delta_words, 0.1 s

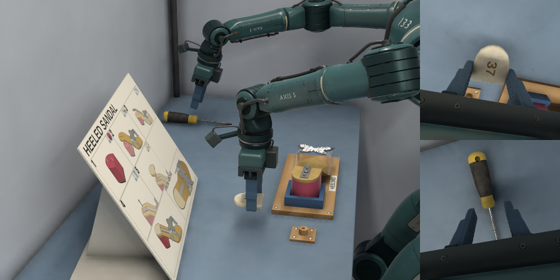R -46 615 1743, -27 96 7, 23 -1 97, 46. L 80 622 1164, 0 100 0, 23 0 97, 53. Base. Camera 683, -1 39 92, 100 2 0

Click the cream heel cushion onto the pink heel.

R right 0 L left 2 up 23 away 22 ccw 14 close 9 B500500500
